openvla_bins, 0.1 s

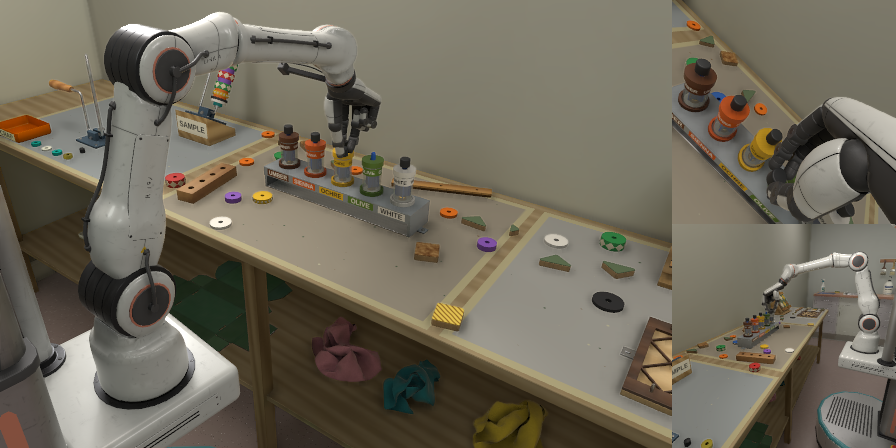R 17 -185 1364, -2 87 50, 38 -46 80, 13, tips 21 48 177, 34 83 179, 8 82 177, -15 61 80, -31 59 72. Base. Camera 1518, 1 -86 -50

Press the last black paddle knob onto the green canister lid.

145 123 131 128 128 128 0 128 128 128 128 128 128 128 128 128 128 128 128 128 128 128 128 128 128
